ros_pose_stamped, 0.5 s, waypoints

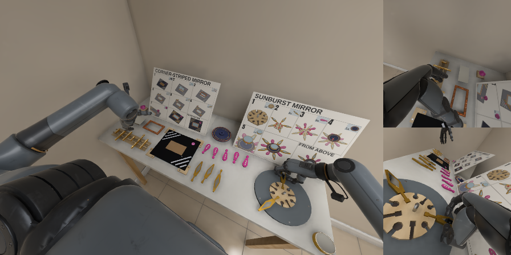R 543 -177 11, -4 11 -99, 17 98 10, 8, tips 17 28 108, 25 61 109, 6 45 63, -14 43 56. L 375 509 164, 70 7 -71, 53 -72 45, 96, tips 17 13 122, 29 -106 123, 6 -107 125, -18 -107 121. Base. Camera 117 43 612, 57 36 -74, 54 -84 0
right_pose: {position: {x: 0.5426, y: -0.1774, z: 0.0113}, orientation: {x: -0.085, y: -0.995, z: -0.054, w: 0.026}}
right_gripper: {position: 0.0083}
right_thumb: {thumb_x: 0.0167, thumb_y: 0.0283, thumb_z: 0.1079}
right_index: {index_x: 0.0252, index_y: 0.0610, index_z: 0.1092}
right_middle: {middle_x: 0.0056, middle_y: 0.0451, middle_z: 0.0629}
right_ring: {ring_x: -0.0136, ring_y: 0.0432, ring_z: 0.0561}
left_pose: {position: {x: 0.3750, y: 0.5095, z: 0.1643}, orientation: {x: 0.852, y: 0.358, z: 0.366, w: 0.112}}
left_gripper: {position: 0.0960}
left_thumb: {thumb_x: 0.0169, thumb_y: 0.0127, thumb_z: 0.1220}
left_index: {index_x: 0.0291, index_y: -0.1060, index_z: 0.1235}
left_middle: {middle_x: 0.0056, middle_y: -0.1069, middle_z: 0.1246}
left_ring: {ring_x: -0.0180, ring_y: -0.1070, ring_z: 0.1210}
base: {forward: 0.0000, left: 0.0000, turn_left: 0.000}

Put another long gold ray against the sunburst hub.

right_pose: {position: {x: 0.5426, y: -0.1774, z: 0.0103}, orientation: {x: -0.085, y: -0.995, z: -0.054, w: 0.026}}
right_gripper: {position: 0.0088}
right_thumb: {thumb_x: 0.0167, thumb_y: 0.0273, thumb_z: 0.1079}
right_index: {index_x: 0.0252, index_y: 0.0621, index_z: 0.1092}
right_middle: {middle_x: 0.0056, middle_y: 0.0451, middle_z: 0.0628}
right_ring: {ring_x: -0.0135, ring_y: 0.0432, ring_z: 0.0560}
left_pose: {position: {x: 0.3749, y: 0.5095, z: 0.1644}, orientation: {x: 0.852, y: 0.358, z: 0.366, w: 0.112}}
left_thumb: {thumb_x: 0.0168, thumb_y: 0.0126, thumb_z: 0.1220}
left_index: {index_x: 0.0291, index_y: -0.1059, index_z: 0.1235}
